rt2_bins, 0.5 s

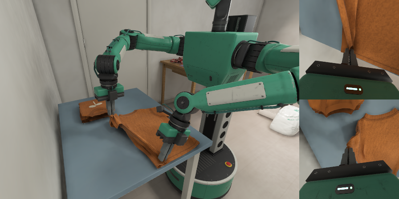R 698 3 97, 5 0 -100, -100 -6 -5, 3. L 608 270 24, 43 1 -90, -90 0 -43, 3. Base. Camera 845 564 433, -47 -76 -44, -85 52 0

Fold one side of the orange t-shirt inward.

0 147 131 117 129 138 148 246 128 128 128 128 128 128 247 128 128 128
